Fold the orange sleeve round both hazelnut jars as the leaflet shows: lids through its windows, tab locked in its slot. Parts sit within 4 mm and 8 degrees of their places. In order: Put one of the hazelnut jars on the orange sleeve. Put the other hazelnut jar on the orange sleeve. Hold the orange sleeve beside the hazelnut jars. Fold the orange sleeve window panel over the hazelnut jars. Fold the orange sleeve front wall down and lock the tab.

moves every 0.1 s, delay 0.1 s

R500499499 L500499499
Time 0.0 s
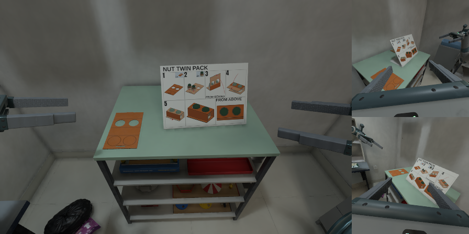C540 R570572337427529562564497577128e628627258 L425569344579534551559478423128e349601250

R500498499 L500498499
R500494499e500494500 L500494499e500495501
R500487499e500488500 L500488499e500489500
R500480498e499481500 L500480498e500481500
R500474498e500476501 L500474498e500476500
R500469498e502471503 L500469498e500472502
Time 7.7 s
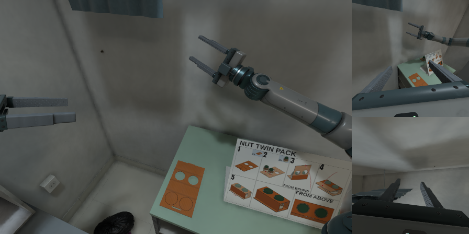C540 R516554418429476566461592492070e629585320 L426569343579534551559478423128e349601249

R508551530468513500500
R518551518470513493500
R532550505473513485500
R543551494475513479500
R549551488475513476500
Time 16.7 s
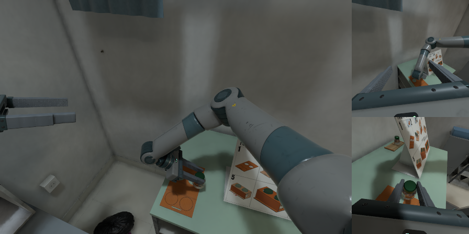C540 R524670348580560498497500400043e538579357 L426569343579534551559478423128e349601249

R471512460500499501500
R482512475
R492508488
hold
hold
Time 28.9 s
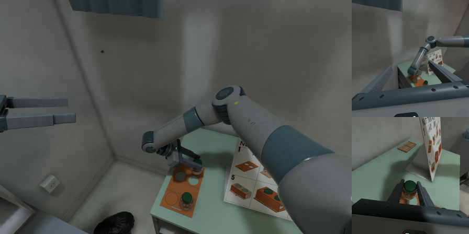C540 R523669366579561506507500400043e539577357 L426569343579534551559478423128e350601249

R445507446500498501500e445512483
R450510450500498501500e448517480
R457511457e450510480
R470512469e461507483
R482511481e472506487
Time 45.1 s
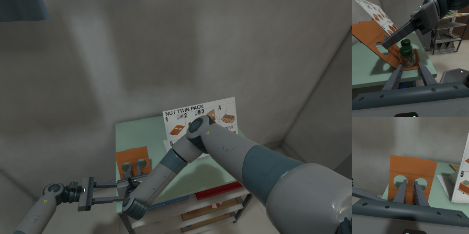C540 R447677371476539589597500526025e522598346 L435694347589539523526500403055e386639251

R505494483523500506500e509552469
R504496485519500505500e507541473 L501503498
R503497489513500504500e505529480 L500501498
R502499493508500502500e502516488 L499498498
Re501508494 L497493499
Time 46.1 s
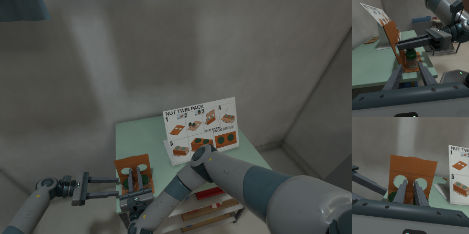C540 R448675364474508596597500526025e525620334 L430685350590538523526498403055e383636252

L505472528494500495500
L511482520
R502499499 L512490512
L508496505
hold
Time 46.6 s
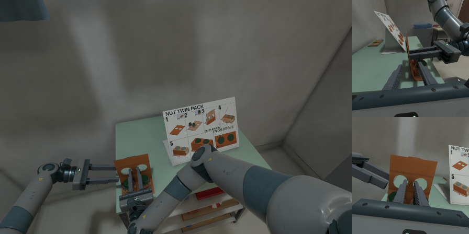C540 R448675364474508596597500526025e525620333 L432676359592534520525490404055e384630264

hold
hold
L502499498500500500460
L502499498500500500460
L502499498500500500460
L501499498500500500481
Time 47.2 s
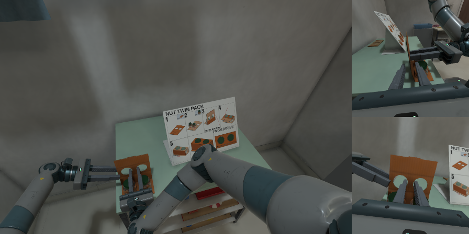C540 R448675364474508596597500526025e525620333 L432676360592534521525490404019e385631264

hold
L501499499
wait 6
L501499498
hold
hold
hold
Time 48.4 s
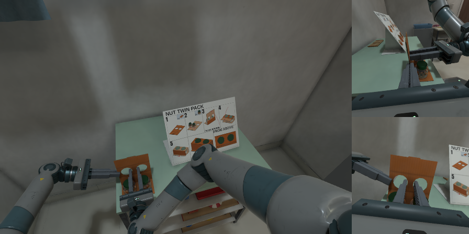C540 R448675364474509596596500526025e525619334 L432676359592534521525491404002e385631264

R501499500500501500515
hold
hold
hold
hold
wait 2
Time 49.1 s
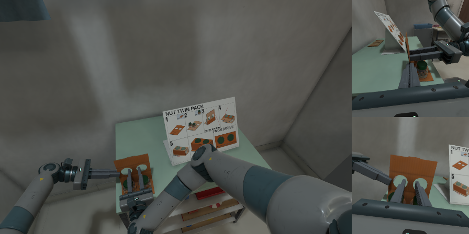C540 R448675364474509596597500526040e525619334 L432676359592534521525490404002e385631264

hold
R502499496
R503498492e504505497
R504496486498500502500e507507497
R505492480494501505500
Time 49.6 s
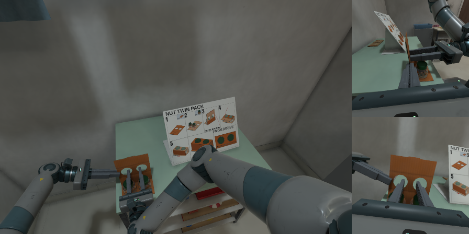C540 R449675363475509596597500525040e525620333 L432676359592534521525490404002e385631264

R504487477488503509500 L502499498501500500500
R502482476481505514500 L502499498502500500500
R500477478475506518500 L502499497504500501500
R497474480472507521500 L502499497507500502500
R495473483471509522500 L503499496509500502500
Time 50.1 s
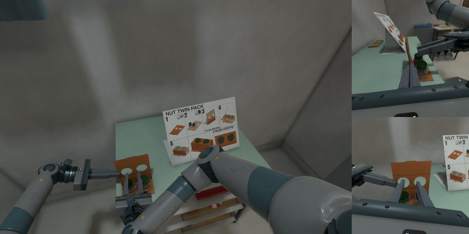C540 R449669354477528593596522517040e531621334 L432676359591534521525493404002e385631263

R493472485471511522500e510499503 L503499495511500503500
R491471488471513522500 L503499494512500503500
R489470491472514522500 L503499494512500503500
R487470493472515521500 L503499494512500503500
R487470494472515521500 L503499495511500503500e504508488
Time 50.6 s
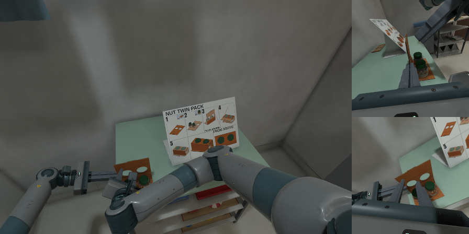C540 R445657349478558579583553485040e535621335 L433676357590534527525508404002e383634257

R486471496472515521500 L502499496510500502500
R486474500472516521500 L502499497508500502500
R485480506473518521500
R484485514474519521500
R483490520475520520500
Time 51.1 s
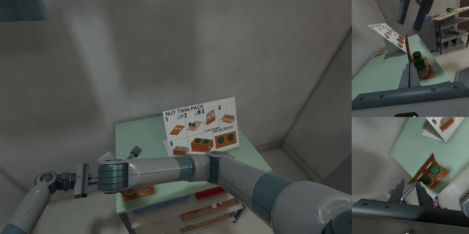C540 R439647349473578556556560443040e533624332 L433676356589534530525520405002e384637252

R483492523475519519500
R484498523477517515500
R486506523480513511500
R490514516483508505500 L501499499
R495519506486504501500
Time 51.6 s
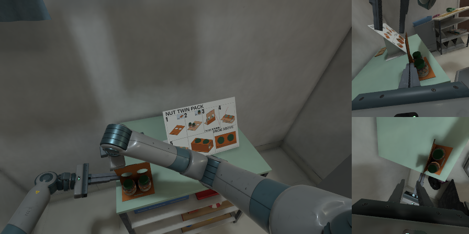C540 R432646358465587535526544414040e530627329 L433676356589534530525520405002e384637252

R501521493487501499500
R505521483488500497500
R507521478488500497500
R507523477489500497500
R506527480490500497500
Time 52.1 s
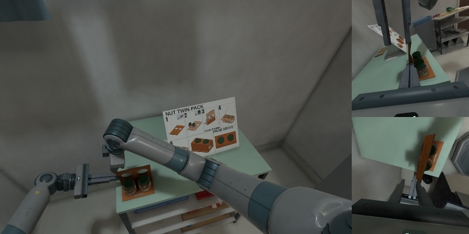C540 R432655355468593518525527407039e528628327 L433676355589534531525521405002e384637252

R505530486491500497500
R503529491493500498500
R502526495495500499500
R502520497497500499500
R502514498
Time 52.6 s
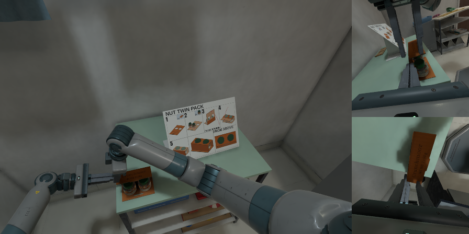C540 R433666350471595507525515404039e529631323 L433676355589534530525520405002e384637252

R502509498
hold
hold
hold
hold
L501499500500500500510
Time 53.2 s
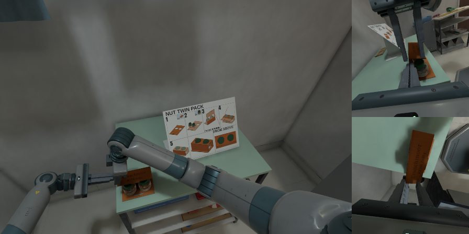C540 R433668350471596506525514404039e529632322 L433676355589534530525520405002e384637252

L501499500500500500506
R501501500
hold
L501501500
L501503500
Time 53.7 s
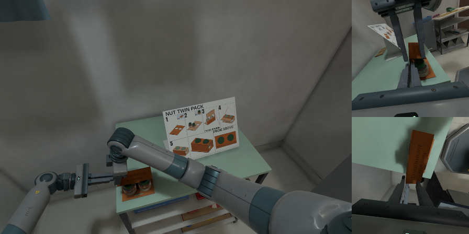C540 R433668349471596506525513404040e529632322 L433676356589534530525520405006e384637252

L501507501499499500500
L501511502497499499500
L500514503493500498500
L500515502489500497500
L500514502485500496500
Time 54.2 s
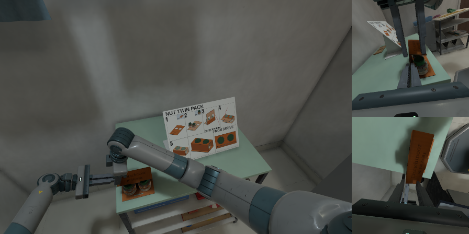C540 R433668349472596506525513404040e529632322 L433680357590533529525515404006e386637254

L501514501483500496500
L501513500484500496500
L502513499487500497500
L501512498490500498500
L501510498494500499500
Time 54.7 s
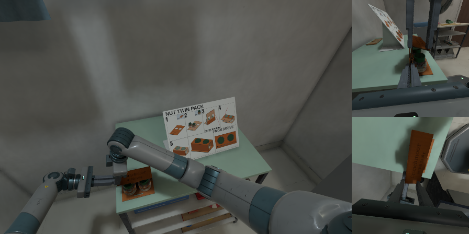C540 R433668349471596506525514404040e529632322 L433687357592533522526493404006e388634263

L501507498
hold
L501501499
hold
hold
L501499499500500500494
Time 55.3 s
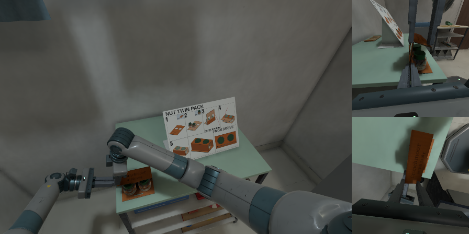C540 R433668349471596506525514404040e529632322 L433689357592534520525489404006e390633266

hold
hold
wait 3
R502501498501500500500 L501499499501500501500
R502502496503500501500 L501498498502500501500
R503504492506500502500 L501499498505500502500
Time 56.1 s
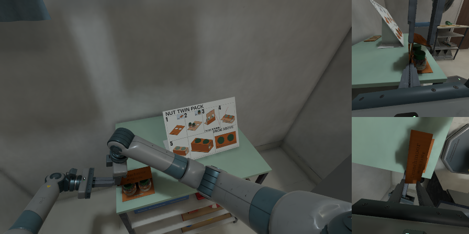C540 R433669349471596506525514404040e529632322 L433689356592534521525490404002e390633266

R505507488511500503500 L502499497508500502500
R505511484515500504500 L502499497509500503500
R506514483519500505500 L502499497508500503500
R505516485521500506500 L501499498505500502500
R505517486522500506500 L501499498504500501500
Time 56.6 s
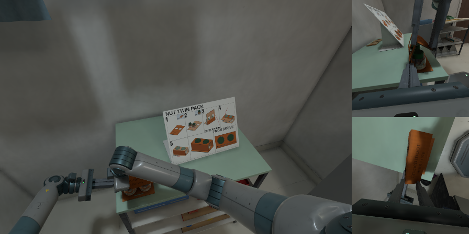C540 R434672344467591524524533409041e535638317 L433689356591534525526502403002e389635262

R504518489523500506500
R504518491523500506500 L501499498502500501500
R503517493523500506500
R503516495523500507500
R502514496522500506500
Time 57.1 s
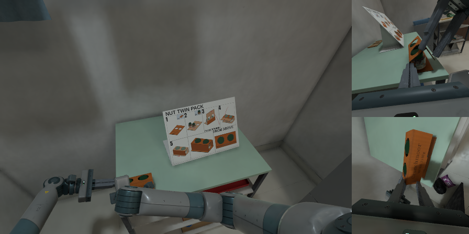C540 R435679340460575552519563425041e545646307 L433689356590534526526505404002e389636260

R502512497521499506500
R501510498518499505500
R501509499516499504500 L501499499499500500500
R501507501514500504500 L501499500498500500500
R501506502512500503500 L501499500496500499500
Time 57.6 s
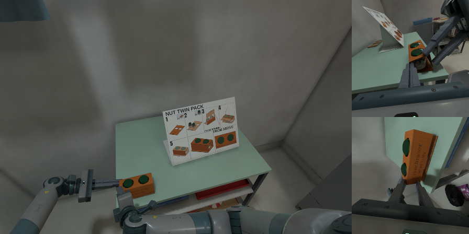C540 R436684340455555570515582445040e551651298 L433689356590534526526505404002e389636260

R500504502509500503500 L501499500496500499500
R500503502506500502500 L501499500
L501499500498500500500
hold
hold
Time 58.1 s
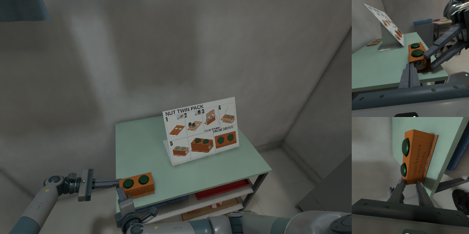C540 R435686341453546576512588454040e552652294 L433689356591534525526500403002e389635262

hold
R501500501
R500501501
R500501502
hold
R500500502
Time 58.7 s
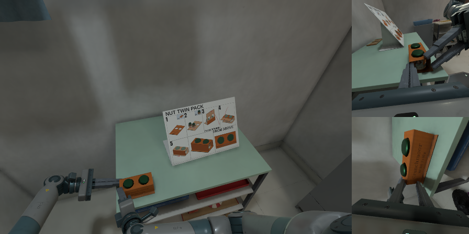C540 R435686341453546576512588454040e552652294 L433689356591534524526500403002e389635262

R500500503
hold
R500499503501500500500
R500499503
R500499503
